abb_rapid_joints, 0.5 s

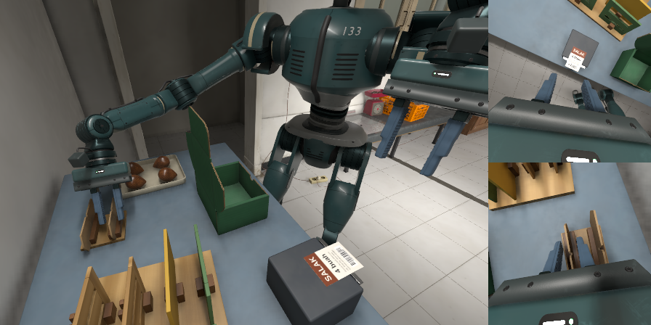R joints 54 36 -44 55 80 -67 -52, 638 -285 48, 34 45 -83, 80 -60 0, 28. L joints 135 54 -124 115 104 -69 34, 456 228 281, 29 -10 -95, -34 -94 -1, 48. Torso joints 375. Base. Camera 813 189 444, -72 -45 -52, -53 84 0
T_ROB_R: MoveAbsJ [53.9,36.0,-43.8,55.0,80.3,-67.4,-51.7], vmax, fine, tool0;
T_ROB_R: g_MoveTo 27.7;
T_ROB_L: MoveAbsJ [135.4,54.2,-124.4,114.8,104.1,-69.3,33.7], vmax, fine, tool0;
T_ROB_L: g_MoveTo 48.5;
Set_torso [375.3];
Set_base [0.0,0.0,0.0];

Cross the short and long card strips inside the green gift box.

T_ROB_R: MoveAbsJ [53.5,36.1,-43.9,55.4,79.9,-66.9,-50.9], vmax, fine, tool0;
T_ROB_R: g_MoveTo 1.9;
Set_base [0.0,0.1,0.0];
